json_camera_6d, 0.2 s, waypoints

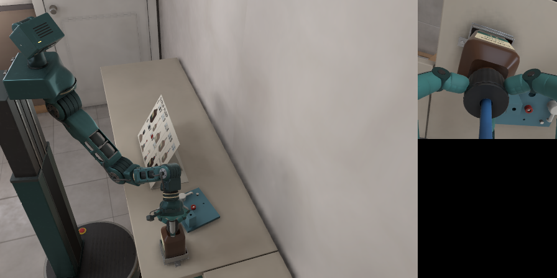R -142 342 1429, -3 75 66, -10 -66 74, 43, tips 0 -31 136, 25 14 135, -25 14 135. Base. Camera 1377, 3 -75 -66
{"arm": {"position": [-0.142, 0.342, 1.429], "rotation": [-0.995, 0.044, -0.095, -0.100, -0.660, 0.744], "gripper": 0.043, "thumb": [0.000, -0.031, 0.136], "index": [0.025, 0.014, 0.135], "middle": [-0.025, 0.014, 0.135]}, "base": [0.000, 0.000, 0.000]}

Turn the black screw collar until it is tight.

{"arm": {"position": [-0.142, 0.341, 1.428], "rotation": [-0.928, -0.266, 0.261, 0.371, -0.598, 0.710], "gripper": 0.028, "thumb": [0.000, -0.026, 0.134], "index": [0.020, 0.011, 0.133], "middle": [-0.019, 0.011, 0.133]}, "base": [0.000, 0.000, 0.000]}
